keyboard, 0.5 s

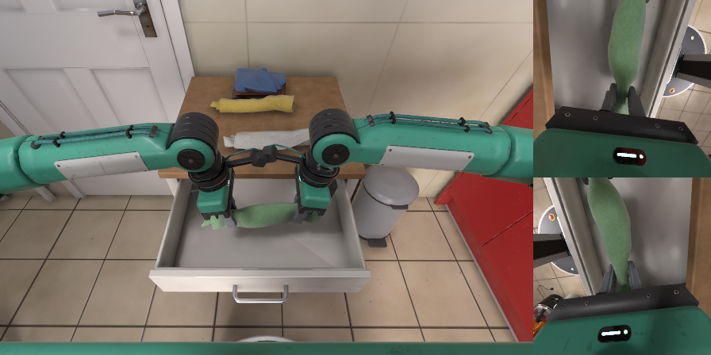R 67 480 301, -17 98 -4, 1 4 100, 21. L -75 480 293, 17 98 -4, 0 -4 -100, 21. Base. Head 0 50. Camera 1306, 0 77 64, 100 0 0

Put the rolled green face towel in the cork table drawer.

R> a2 f61 s29 k1 x1 L> a2 f62 s28 k1 x1
